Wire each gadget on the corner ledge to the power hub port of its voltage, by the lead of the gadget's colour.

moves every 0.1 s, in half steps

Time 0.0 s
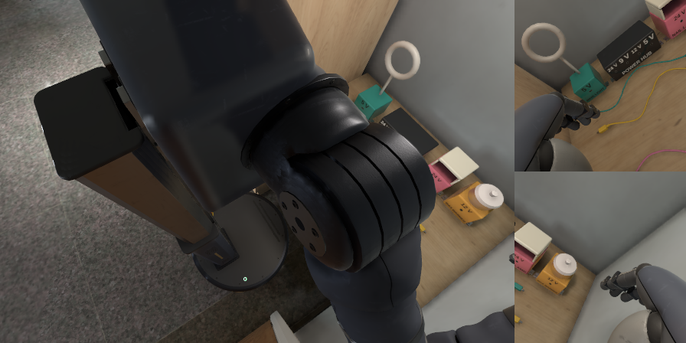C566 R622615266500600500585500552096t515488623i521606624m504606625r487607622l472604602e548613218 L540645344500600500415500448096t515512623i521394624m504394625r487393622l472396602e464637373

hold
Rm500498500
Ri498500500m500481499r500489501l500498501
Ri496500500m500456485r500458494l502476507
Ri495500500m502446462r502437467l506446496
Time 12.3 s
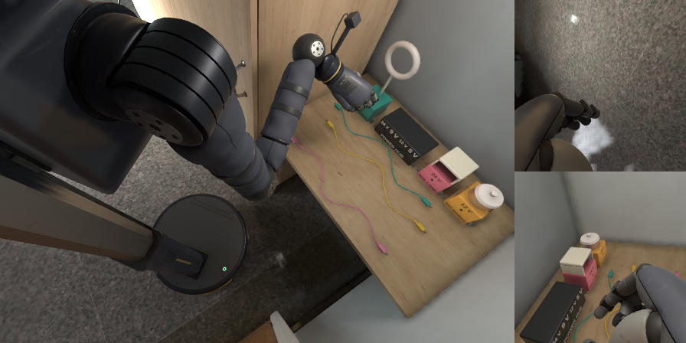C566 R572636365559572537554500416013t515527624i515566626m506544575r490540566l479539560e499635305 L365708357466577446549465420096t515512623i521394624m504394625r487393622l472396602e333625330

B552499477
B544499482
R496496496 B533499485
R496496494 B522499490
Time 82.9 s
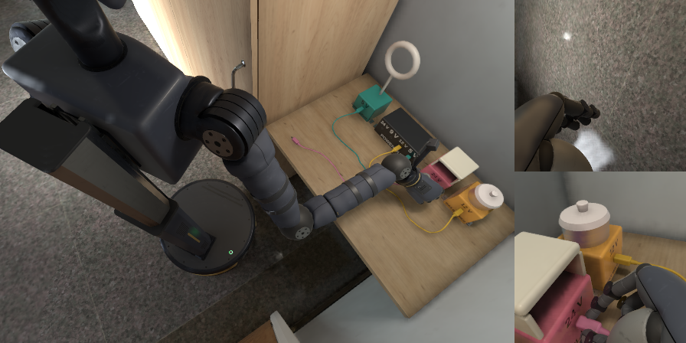C566 R635691322551576541562500422002t519535624i522559626m507545563r490543556l478542551e523668287 L380753384462577449543466416096t515512623i521394624m504394625r487393622l472396602e344670356

R500496502500498498500i498478490
Rt506520492i502480492
Rt506518493i502482493
R498500498t506517493i502483493
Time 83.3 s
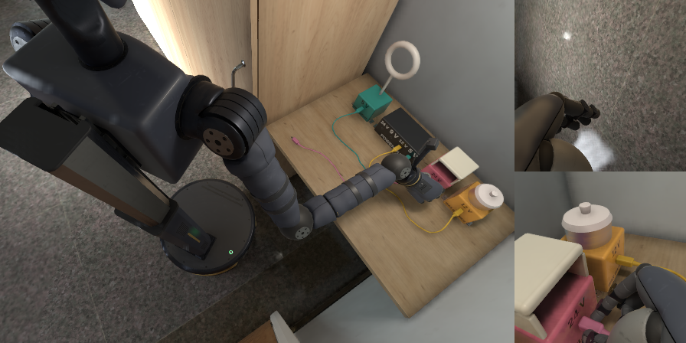C566 R635691323551575541563500422002t518535624i517559625m507545563r490543556l478542551e523668287 L380753384462577449543465416096t515512623i521394624m504394625r487393622l472396602e344670356

Rt503510497i501490497
R500500500t500502499i501498499
R502500502t499499500i501501500
Rt500498500i501502500
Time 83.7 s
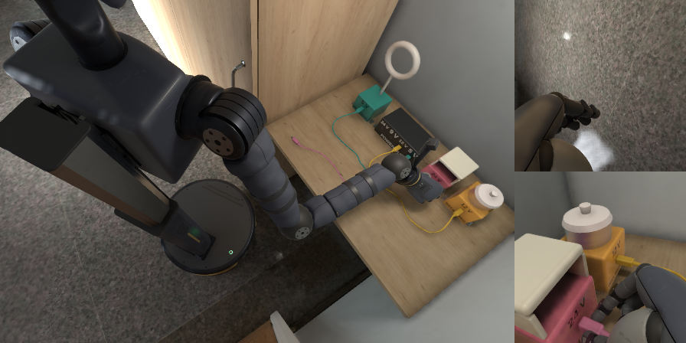C566 R635691323551575541563500422003t518534624i517560625m507545563r490543556l478542551e523668287 L380753384462577449543465416096t515512623i521394624m504394625r487393622l472396602e344670356

R498496498t500497500i501503500
R490484492500498502500t500495500i500505500m500500501r500500501l500500501
R478474486500492504500t499495500i499505500m500499505r500500503l500498504
R458464489502484512500t498496500i498503500m500500506r500499503l500499503
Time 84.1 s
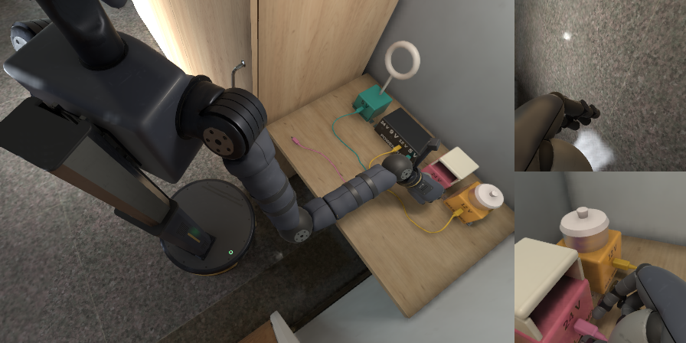C566 R633688321549576543565501424011t517529624i517565625m507545565r490542557l478541552e522667284 L380753384462577449543465416096t515512623i521394624m504394625r487393622l472396602e344670356

R440466497500476520500m499500506r500498507l501498505
R430478515499468528500m499500505l500500503e497468444
R429494530499462534500m500500502r499500504l500500503e507464452
R429500536497458538500t499500500i499500500m500500502r500500502l500500502
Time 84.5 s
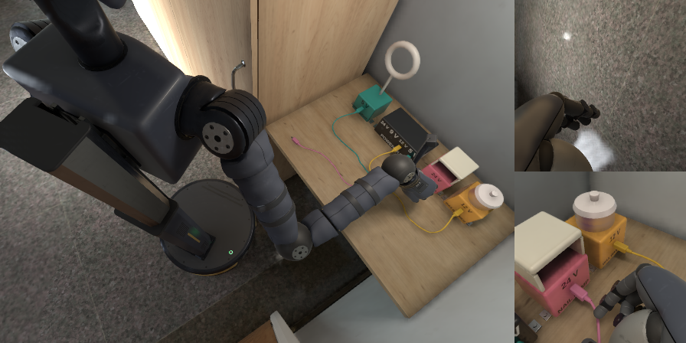C566 R620683323528582550577512437013t516527624i516567625m506544571r490540564l478540557e520661273 L380753384462577449543465416096t515512623i521394624m504394625r487393622l472396602e344670356

R427502536493458536500m500500502r500500502
R425502538491456534500m500499503
R421502542491454530500m500500501l501500501
R415502544491452526500m500500501e516476486
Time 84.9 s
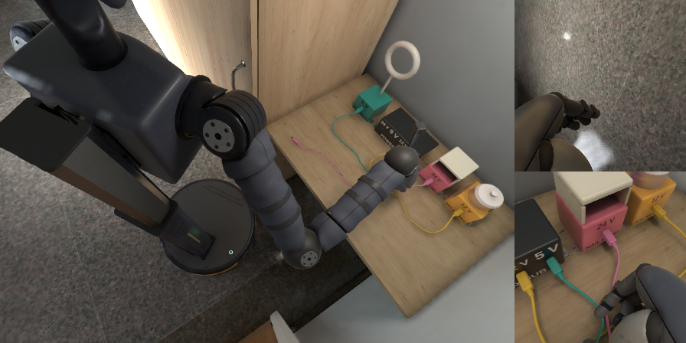C566 R600684332485587546588533466013t515527624i515567626m506544574r490541566l478540559e524655268 L380753384462577449543465416096t515512623i521394624m504394625r487393622l472396602e344670356

R407504548492450520500e508480486
R397504552496448510500l500499501e492492484
R389504552504450500500e472504483
R385504550514452490500
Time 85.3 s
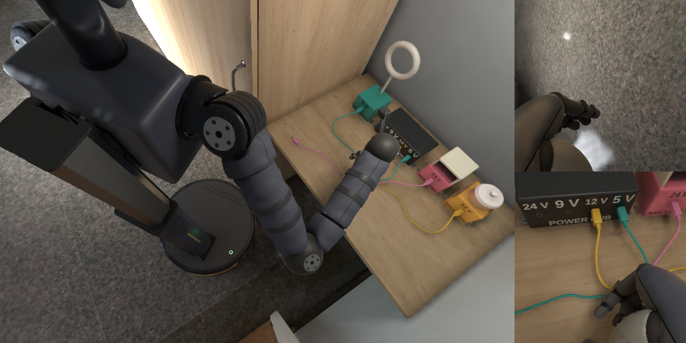C566 R577685343464587534592539500013t515527624i515567626m506544574r490541566l479539560e522653265 L380753384462577449543465416096t515512623i521394624m504394625r487393622l472396602e344670356

R389504548524456483500
R395504544532462483500
R403506540536464483500
R413508538540466485500
